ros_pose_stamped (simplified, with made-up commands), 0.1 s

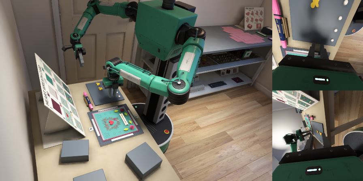R 487 -282 944, 29 85 -44, -15 -41 -90, 31. L 494 54 906, 0 0 -100, -95 31 0, 18. Base. Camera 1092 727 1666, -61 -50 -62, -71 69 14
right_pose: {position: {x: 0.4868, y: -0.2820, z: 0.9441}, orientation: {x: -0.836, y: 0.141, z: -0.083, w: 0.524}}
right_gripper: {position: 0.0312}
left_pose: {position: {x: 0.4942, y: 0.0544, z: 0.9057}, orientation: {x: 0.585, y: -0.811, z: 0.000, w: 0.003}}
left_gripper: {position: 0.0179}
base: {forward: 0.0000, left: 0.0000, turn_left: 0.000}

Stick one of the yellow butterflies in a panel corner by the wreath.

right_pose: {position: {x: 0.4869, y: -0.2822, z: 0.9441}, orientation: {x: -0.836, y: 0.141, z: -0.084, w: 0.523}}
left_pose: {position: {x: 0.4882, y: -0.0074, z: 0.9062}, orientation: {x: 0.586, y: -0.811, z: 0.002, w: 0.001}}
base: {forward: 0.0000, left: -0.0001, turn_left: 0.000}
